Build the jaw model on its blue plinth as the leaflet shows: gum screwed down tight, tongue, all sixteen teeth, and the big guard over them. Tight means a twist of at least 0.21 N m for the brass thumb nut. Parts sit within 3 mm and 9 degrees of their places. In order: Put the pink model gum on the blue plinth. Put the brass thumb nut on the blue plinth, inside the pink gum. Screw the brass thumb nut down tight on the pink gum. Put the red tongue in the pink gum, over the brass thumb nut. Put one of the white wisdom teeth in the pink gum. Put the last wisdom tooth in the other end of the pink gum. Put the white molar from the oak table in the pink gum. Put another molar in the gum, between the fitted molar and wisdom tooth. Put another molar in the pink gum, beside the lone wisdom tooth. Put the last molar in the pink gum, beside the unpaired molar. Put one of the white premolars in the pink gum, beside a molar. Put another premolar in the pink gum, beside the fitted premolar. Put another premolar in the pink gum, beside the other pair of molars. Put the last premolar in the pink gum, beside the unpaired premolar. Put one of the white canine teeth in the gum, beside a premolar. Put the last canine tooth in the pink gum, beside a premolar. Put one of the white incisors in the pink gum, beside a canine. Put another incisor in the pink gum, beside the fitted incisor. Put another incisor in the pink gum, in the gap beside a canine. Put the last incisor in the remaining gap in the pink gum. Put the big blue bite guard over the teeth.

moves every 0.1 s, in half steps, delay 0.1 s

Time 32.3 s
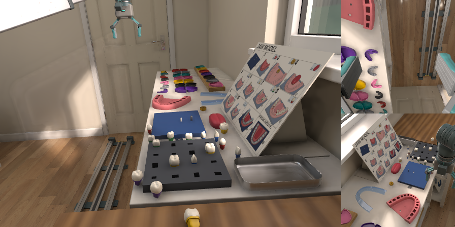C521 R452506514500600500400500499096e442456492

hold
R507514496
R517536488500498500460
R531570480500496500460
R543598470500494500462
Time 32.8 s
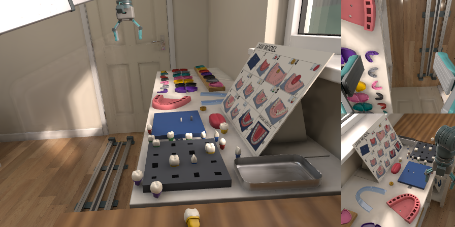C521 R454510513500600500400500498086e443458491

R552620465500494500500
R559628460500494500500
R559632460500492500500
R559634460500492500500
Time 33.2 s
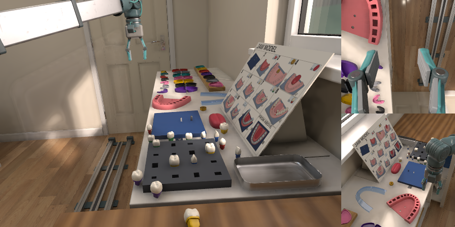C521 R463530507500600500400500495053e450475486

R557632461500494500500
R553630462500494500500
R545612469
R533588477499496498500
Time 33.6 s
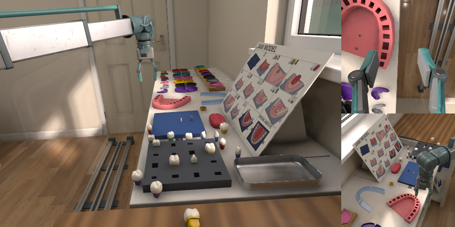C521 R472553500499600500400499490053e459495480

R520556485
R510528493
hold
hold
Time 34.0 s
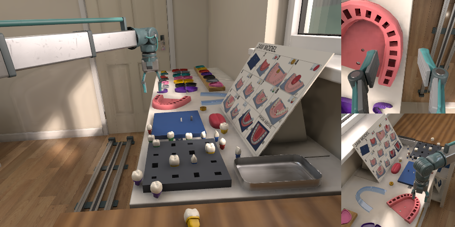C521 R476562498500600500401500489053e462506477

R500502500
R501516504
R504530505
R507542508
R509548508503500501500
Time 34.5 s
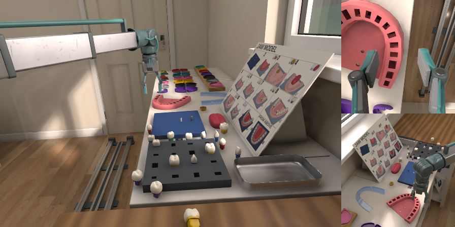C521 R476565498500600499401500489053e462508477

R508550506
R506548504
R503544503
R501540502
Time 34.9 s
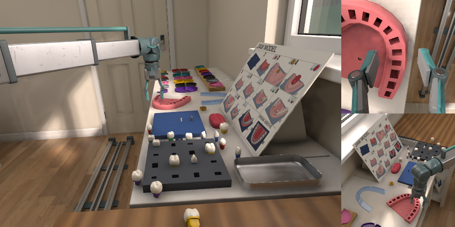C521 R478573499500600500401500489053e464515478

R501528502
hold
R500504500
hold
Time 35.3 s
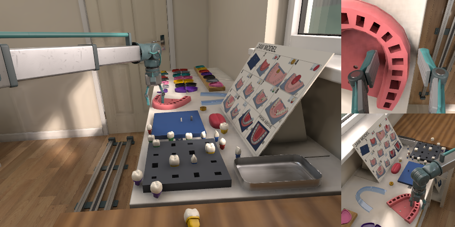C521 R478579499500600501401500489053e464520478

R500500500500500500460
R500500500500500500460
R500500500500500500460
hold
R500500500500500500460
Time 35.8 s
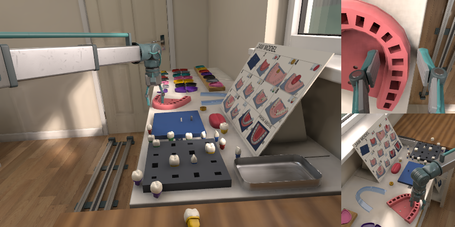C521 R478579499500600501401500489051e464520478

R500500500500500500464
hold
hold
hold
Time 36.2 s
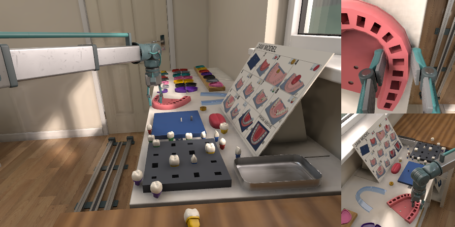C521 R478579499500600501401500489034e464520478

hold
R500474494500504500500
R502448480500514500500
R509428449499536498500
R515426415499560498500
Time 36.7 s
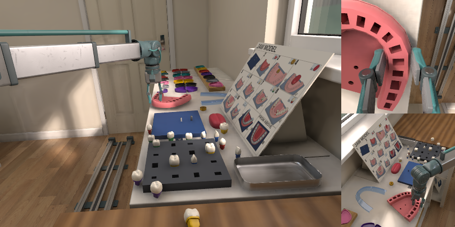C521 R478574498499600500400499494034e464517477

R522446392499576498500
R527462382502584499500
R533480378500586500500
R538490377499586498500
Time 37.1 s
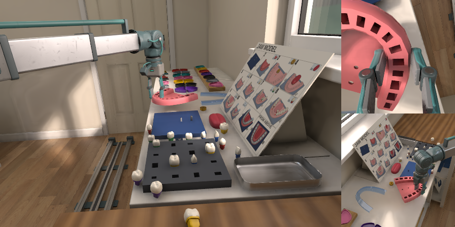C521 R482565479500600501408499538034e466509462

R545500377499586498500
R546506380499582498500
R540512401499566498500
R529516428499548498500
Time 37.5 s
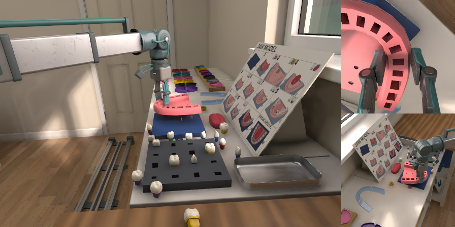C521 R489565458500600501438499579034e472508442

R516512459499526498500
R508506480
hold
R500498500497500499500
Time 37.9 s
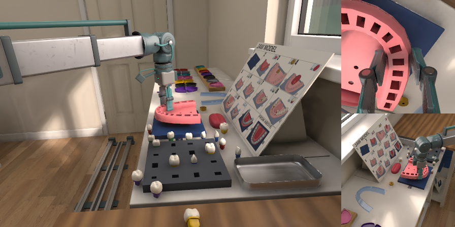C521 R492567451500600501451499587034e474510433

hold
hold
R500500500
R502506499497502499500
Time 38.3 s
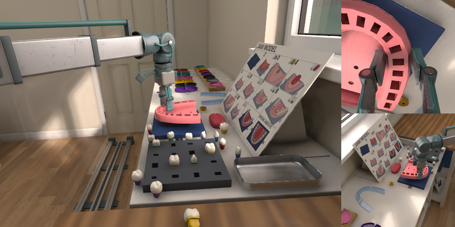C521 R492567451501600501451500587034e474510433

R502510499
R500512500
R500512500497500499500
R500512500
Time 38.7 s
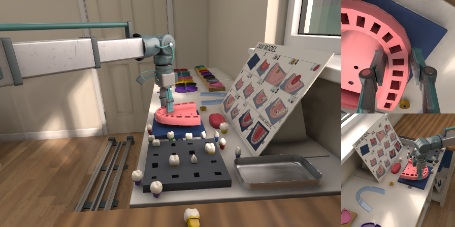C521 R493569451501600500452500588034e474512434

R500512500
R500512500
R499512498
R499512498
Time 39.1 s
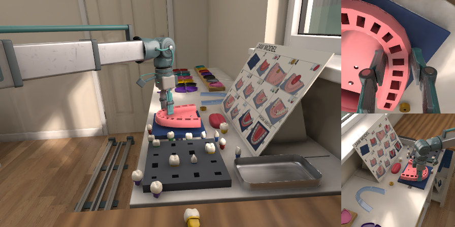C521 R493572451501600500452501588034e474514434

R499514498
R500514500
R500510500
hold
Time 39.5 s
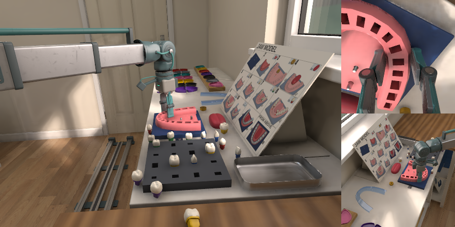C521 R493575451501600500452501588034e474516434

hold
R500498500
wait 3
R500500500500500500516
hold
hold
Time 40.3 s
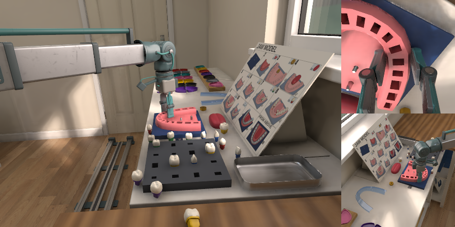C521 R493575451501600500452500588035e474517434

hold
hold
hold
R500494500
R500476500
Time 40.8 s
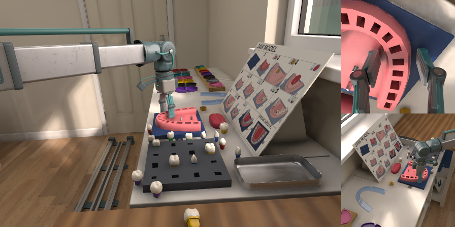C521 R493575451501600500452501588050e474517434

R505460503500496500500
R518456511500486500500
R540466525500470500490
R571476545501446502500
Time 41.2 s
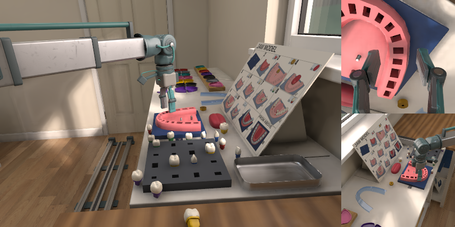C521 R494568452501600500448501585050e475512434

R597486559499426503500
R615494570498412501500
R621502575500406500500
R618510574502406499500
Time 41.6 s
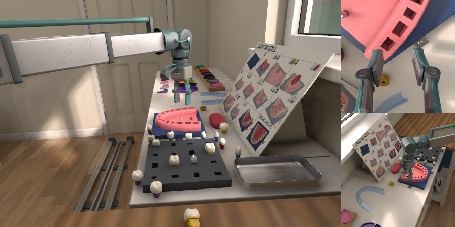C521 R511566462500600499417500555040e490509444

R607520566502416499500
R581528550500436500500
R553530534500456500500
R526520517
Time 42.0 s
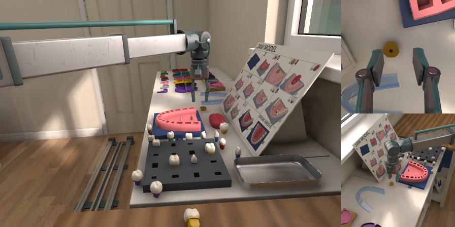C521 R528570473500600500401500512040e508512456

hold
hold
hold
R500516500
R500530500
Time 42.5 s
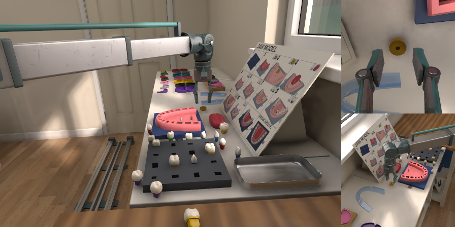C521 R530571475500600500400500505040e512514458

R501540502
R501540502
R500528500
hold
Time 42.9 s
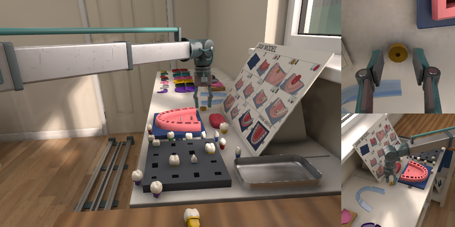C521 R530576475500600500400500505040e512519458

hold
hold
R500500500500500500460
hold
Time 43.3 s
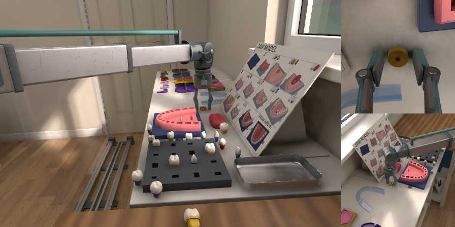C521 R530579475500600500400500505040e512521458

hold
hold
hold
hold
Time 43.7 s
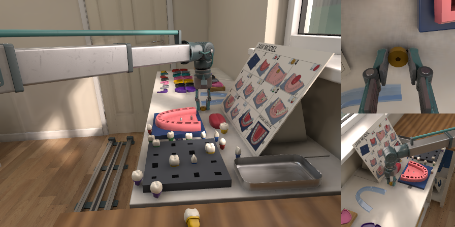C521 R530579475500600500400500505026e512521458

hold
hold
R496476495500492500500
R491454486500478500500
R477440467500448500500
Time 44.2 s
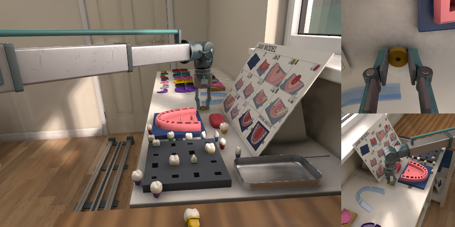C521 R530577474500600500400500503026e512520458

R463442449500416500500
R453456433500392500500
R449466426500380500500
R447478425500376500500
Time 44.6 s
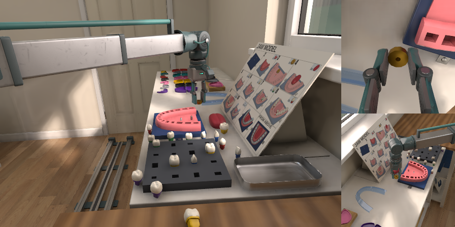C521 R524568465500600500411500454026e506511450

R447488425500374500500
R445498425500374500500
R447504425500374500500
R447510427500378500500
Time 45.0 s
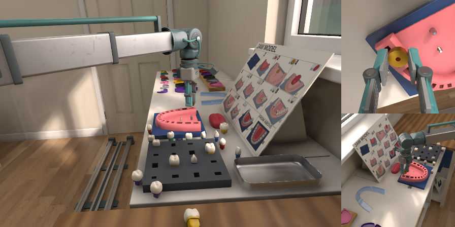C521 R516566454500600500457500410026e497509437

R451514432500386500500
R460520446498410501500
R471522461498436501500
R485518480500464500500
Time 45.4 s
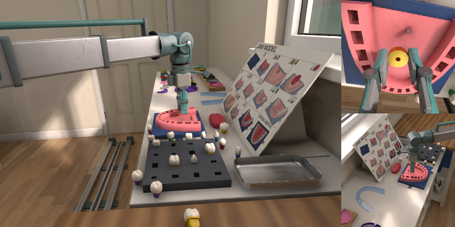C521 R506569441500600500528500404026e488511426

hold
R499502498500494500500
hold
hold
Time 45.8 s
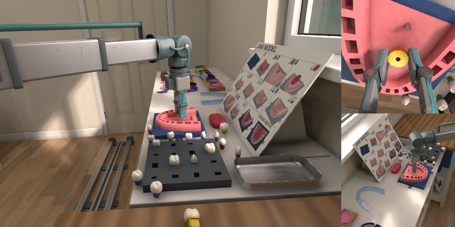C521 R505570439500600500539500408026e486513423

hold
R500502500
R499508498
R499512498499500498500
R500514500
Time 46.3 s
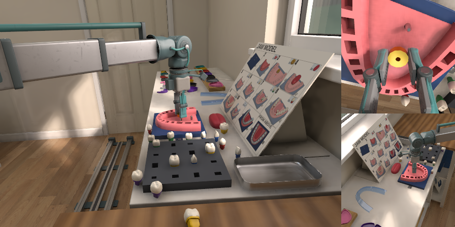C521 R505571439500600500539500408026e486513424

R500514500
hold
hold
hold
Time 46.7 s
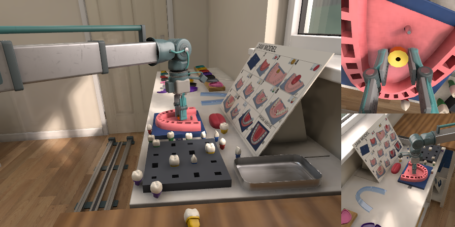C521 R505573439501600500539500408026e486515424

R500502500500538500505
R500502500502578499500
R500502500502614499500
R500502500502630499500
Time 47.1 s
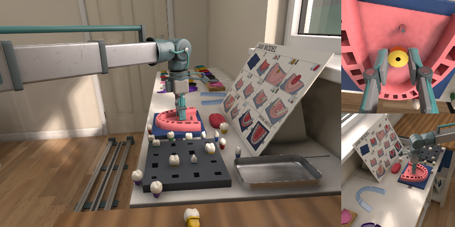C521 R505573439501600500513500401026e486515424

R500502500500638500500
R500502500501640502500
R500502500503642501500
R500502500502642499500
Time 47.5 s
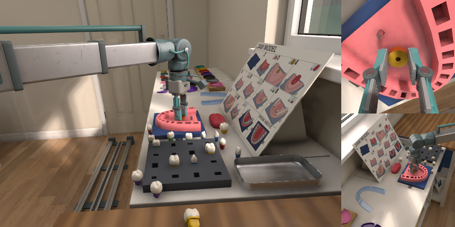C521 R505573439500600500436500423026e486515424

R500502500502642499500
R500502500500640500500
R500502500500640500500
R500502500500642500500
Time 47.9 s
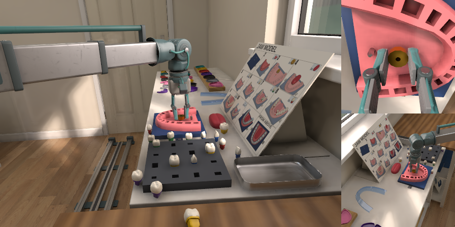C521 R505573439500600500400500496026e486515423

R500502500502642499500
R500502500502642499500
R500502500502642499500
R500502500500642500500
